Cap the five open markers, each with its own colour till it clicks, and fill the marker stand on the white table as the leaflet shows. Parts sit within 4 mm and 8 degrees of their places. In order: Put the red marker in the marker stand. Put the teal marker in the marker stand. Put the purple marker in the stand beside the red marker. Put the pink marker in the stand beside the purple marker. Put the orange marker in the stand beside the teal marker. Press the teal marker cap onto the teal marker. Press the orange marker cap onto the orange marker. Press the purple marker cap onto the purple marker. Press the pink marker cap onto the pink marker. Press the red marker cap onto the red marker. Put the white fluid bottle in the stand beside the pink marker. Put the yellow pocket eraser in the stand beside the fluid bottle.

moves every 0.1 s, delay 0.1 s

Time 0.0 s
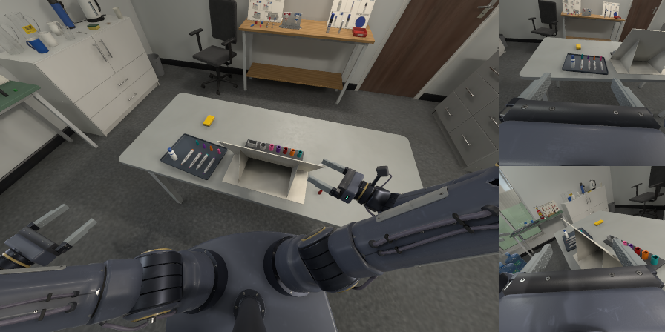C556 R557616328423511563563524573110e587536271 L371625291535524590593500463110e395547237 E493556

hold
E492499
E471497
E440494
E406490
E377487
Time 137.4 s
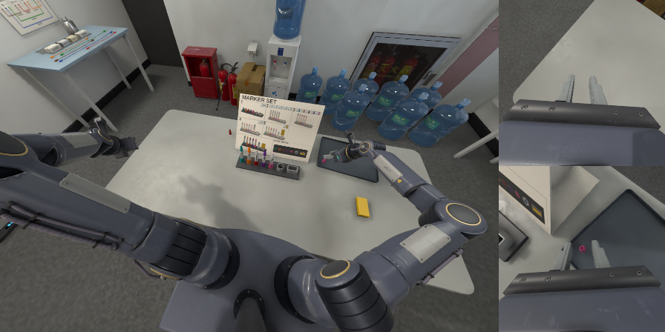C556 R603673386470582549585500553035e631608281 L372639367480579558594500533026e410542279 E514556

R499521501
R499519501
R499514500
R499507499
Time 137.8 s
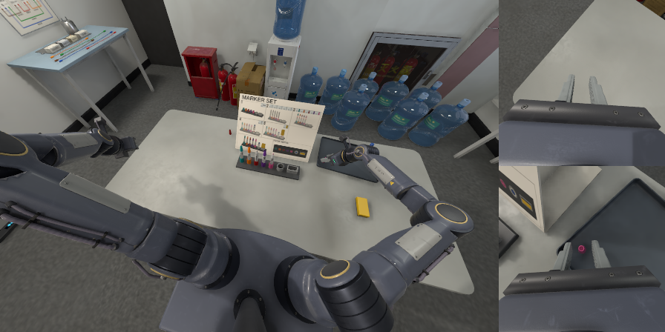C556 R603682387470582549585500553035e630613283 L372639367480579558594500533026e410542279 E514556

hold
hold
R500500499500500500465
hold
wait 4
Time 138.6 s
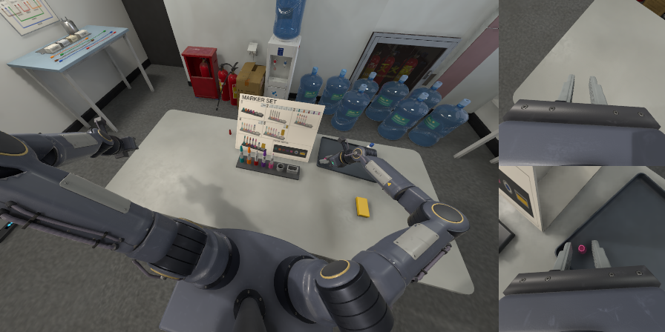C556 R603684387470582549585500553035e630615283 L372639367480579558594500533026e410542279 E514556

hold
hold
hold
hold
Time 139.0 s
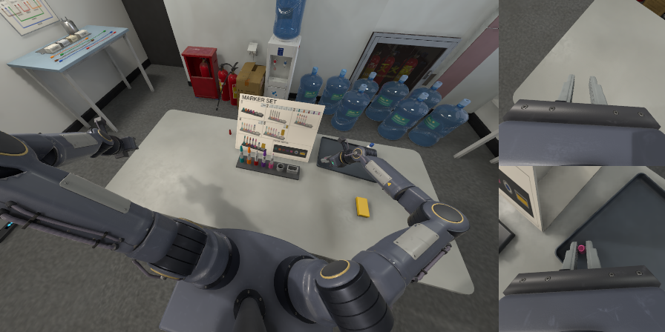C556 R603684387470582549585500553015e630615283 L372639367480579558594500533026e410542279 E514556

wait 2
R500487500
R498473499
R491460497500502500500
R481457495500504500500
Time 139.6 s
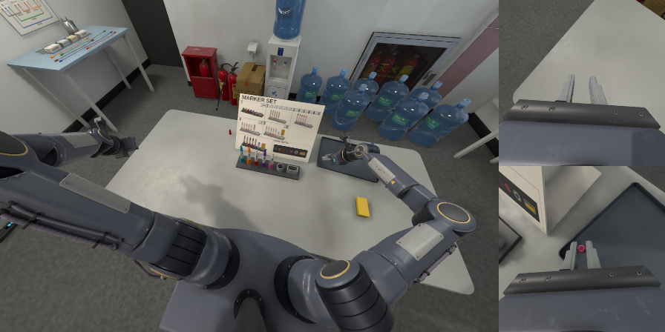C556 R602677387470582549585500552015e630611283 L372639367480579558594500533026e410542279 E514556

R467463492500507500500
R457474490500509500500
R451482488500511500500
R448486488500512501500
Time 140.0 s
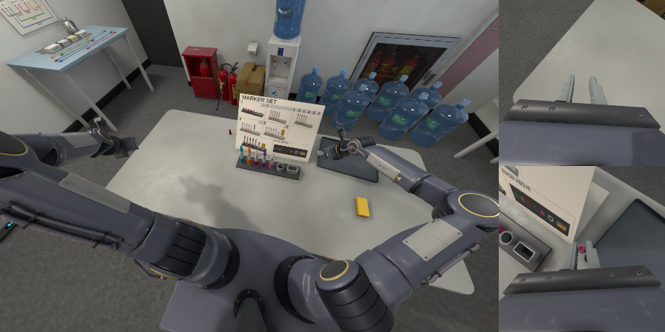C556 R587663383476582552591499542015e629595282 L372639367480579558594500533026e410542279 E514556

R449488487500511501500e476463516
R449488487499511501500e474469518
R449488487499512500500e472475521
R447488488500512500500
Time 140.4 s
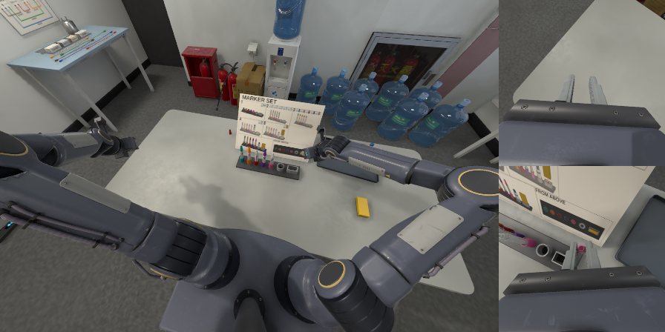C556 R566658378484582555596500527015e619578288 L372639367480579558594500533026e410542279 E514556

R449489488500512500500
R450489487500512501500
R451488487500512501500
R452489488500511500500
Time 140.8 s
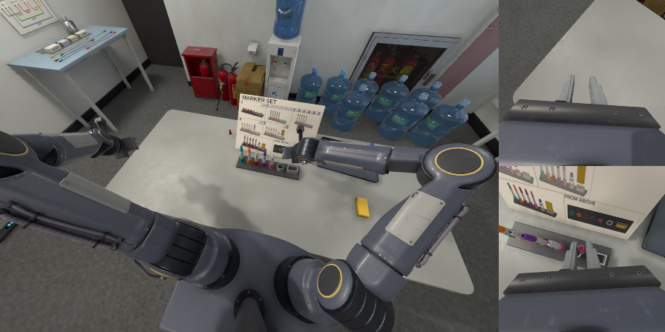C556 R544654373494582557599500510015e606571297 L372639367480579558594500533026e410542279 E514556

R461491490500509500500e470499521
R473494493500507500500
R487496496
hold
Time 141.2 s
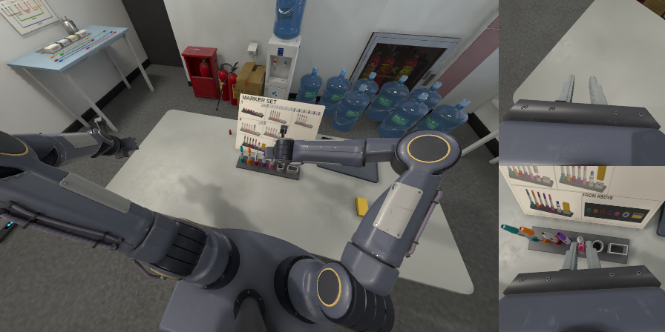C556 R530651369501582557600500498015e594570305 L372639367480579558594500533026e411542279 E514556

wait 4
R501500499
hold
hold
R501499499
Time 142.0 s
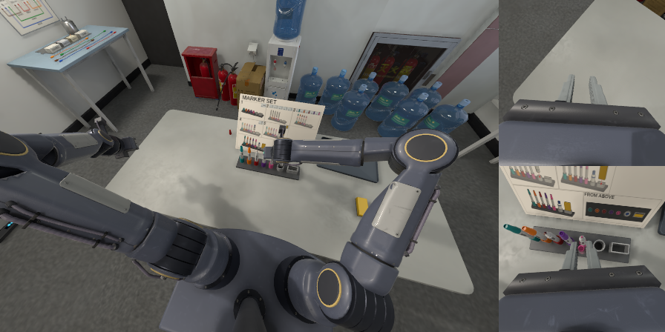C556 R529651369501582557600500498015e593569306 L372639367480579558594500533026e411542279 E514556

hold
R501499500
R501499505
R501499511
R501500514
R501502513
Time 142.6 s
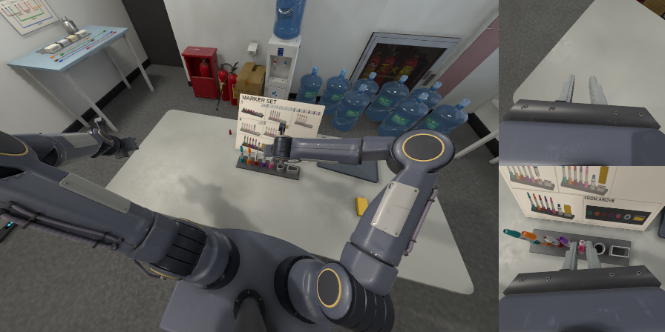C556 R529651373501582557600500498015e593570307 L372639367480579558594500533026e411542279 E514556

R501504508
R501506504
R501508501
R501511500
